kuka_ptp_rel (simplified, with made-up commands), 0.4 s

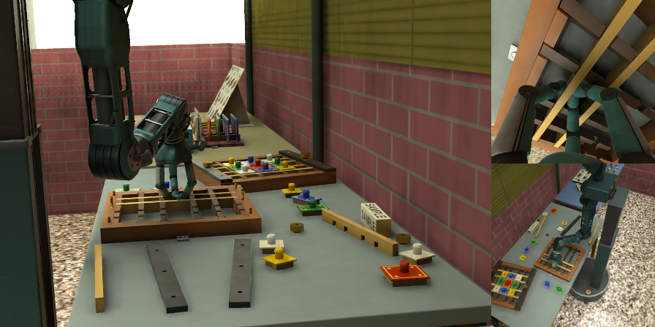R joints -59 -4 116 19 -76 150, 222 303 30, 3 1 -100, 1 -100 -1, 6, tips 0 -21 152, 6 4 147, -5 3 149. Torso joints 702. Base. Camera 114 -1408 438, 16 97 -19, 99 -17 -3

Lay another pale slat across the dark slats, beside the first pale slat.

PTP_REL {A1 -0.09, A2 0.14, A3 -0.36, A4 -0.06, A5 0.19, A6 0.02}
GRIP(12.1)
SET_thumb({thumb_x 0.0, thumb_y -10.4, thumb_z 2.7})
SET_index({index_x 8.4, index_y 4.8, index_z 2.7})
SET_middle({middle_x -8.8, middle_y 4.5, middle_z 2.7})
